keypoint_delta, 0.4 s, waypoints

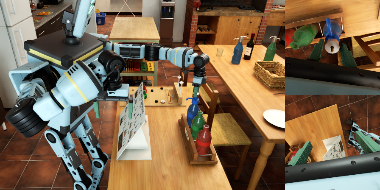R -97 498 702, 0 100 -1, -100 0 3, 110. L 333 679 1193, -1 100 0, 38 0 93, 42. Base. Camera 941, 1 50 86, 100 -2 0

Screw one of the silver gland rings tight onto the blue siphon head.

R500500500 L501500501471500502537500495 B500500500
